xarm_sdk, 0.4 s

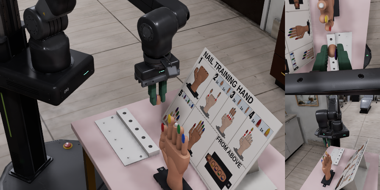R 607 -221 277, 2 4 -100, -57 -82 -5, 17. Camera 1022 -1111 1018, -37 71 -60, 89 46 0
arm.set_servo_cartesian([606.7, -221.1, 277.0, -177.4, 0.6, -34.7])
arm.set_gripper_position(133)

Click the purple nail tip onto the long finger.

arm.set_servo_cartesian([673.5, -250.2, 285.5, -177.3, 0.5, -34.7])
arm.set_gripper_position(1)
